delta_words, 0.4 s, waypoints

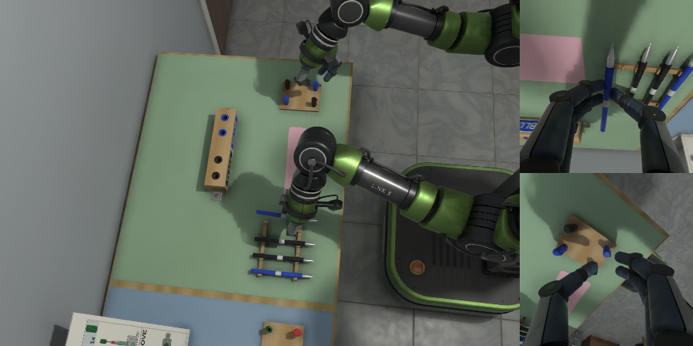R 44 1074 624, 0 100 0, 84 0 55, 24, tips 0 -21 145, 12 20 146, -12 20 146. L -27 1093 290, -21 98 2, -12 0 -99, 4, tips 0 12 145, 12 -9 146, -12 -9 146. Base. Camera 1145, -8 94 34, 100 9 0

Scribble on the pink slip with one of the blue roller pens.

R down 2 away 1t500500500i500500500m500500500 L right 8 up 14 away 46 tipaway 3 tipleft 24 close 4t500485493i500512495m500511495 B500500500
